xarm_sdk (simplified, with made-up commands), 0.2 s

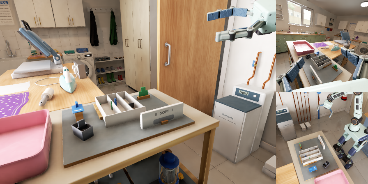R 411 -146 359, 73 67 -15, 66 -63 41, 138. Base. Camera 94 332 348, 79 -50 -35, -55 -84 -4
arm.set_servo_cartesian([411.1, -146.2, 358.8, 109.6, -64.4, 114.8])
arm.set_gripper_position(850)
base.move(0.0, 0.0, 0.0)

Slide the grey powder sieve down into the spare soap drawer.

arm.set_servo_cartesian([417.9, -144.4, 357.8, 109.7, -64.3, 114.7])
base.move(0.3, 0.4, 0.0)
